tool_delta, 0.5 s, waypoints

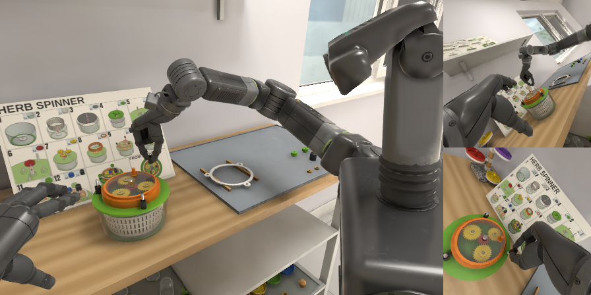R -174 313 652, 0 100 0, -91 0 41, 3, tips 16 33 124, 16 55 126, 6 45 63, -11 43 56, -22 42 51. L -225 286 322, 12 64 76, -10 77 -63, 96, tips 15 12 123, 21 -106 124, 4 -106 125, -13 -107 122, -28 -104 102. Base. Camera 467, 1 40 92, 100 -2 0

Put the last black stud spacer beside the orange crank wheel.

R498502506500500500497t502514496i502486495m500500501r500500500l500500500 L500500500 B500500500
